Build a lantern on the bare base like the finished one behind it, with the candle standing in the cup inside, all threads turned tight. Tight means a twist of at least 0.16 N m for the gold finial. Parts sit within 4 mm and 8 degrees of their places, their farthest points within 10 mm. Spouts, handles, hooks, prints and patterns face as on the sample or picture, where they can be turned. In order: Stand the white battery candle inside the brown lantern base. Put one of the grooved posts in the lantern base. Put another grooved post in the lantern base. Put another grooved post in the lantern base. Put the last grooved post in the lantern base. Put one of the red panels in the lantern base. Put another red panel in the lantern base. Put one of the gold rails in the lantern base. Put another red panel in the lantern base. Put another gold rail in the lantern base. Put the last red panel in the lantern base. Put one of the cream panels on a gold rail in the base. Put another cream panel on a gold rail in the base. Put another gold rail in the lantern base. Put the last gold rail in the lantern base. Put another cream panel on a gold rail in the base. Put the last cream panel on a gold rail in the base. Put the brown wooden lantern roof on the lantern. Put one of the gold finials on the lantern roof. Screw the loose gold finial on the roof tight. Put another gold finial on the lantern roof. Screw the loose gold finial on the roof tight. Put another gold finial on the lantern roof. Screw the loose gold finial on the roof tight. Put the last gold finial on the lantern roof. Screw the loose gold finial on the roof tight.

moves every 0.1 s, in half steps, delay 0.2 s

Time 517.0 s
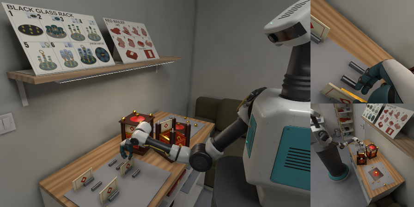C519 R462655461500600500414500552016t515531624i524562625m506562625r490540566l479539559e553617412

hold
R501496498
hold
hold
R504496499
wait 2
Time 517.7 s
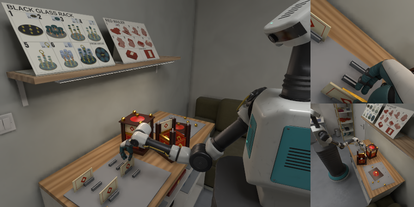C519 R462655461499600500414499552016t515531624i524562625m506562625r490540566l479539559e553617412

hold
R501504498
R501512498500498500500
R501524496
R499530496
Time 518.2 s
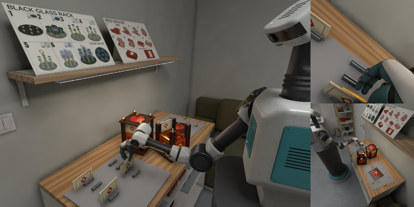C519 R462657461500600500414500551016t515531624i524562625m506562625r490540566l479539559e553617412

R501530496
R501518498500500500500t500505500i500495500m500495500
R502508499
R501502498t500505500i500495500m500494500
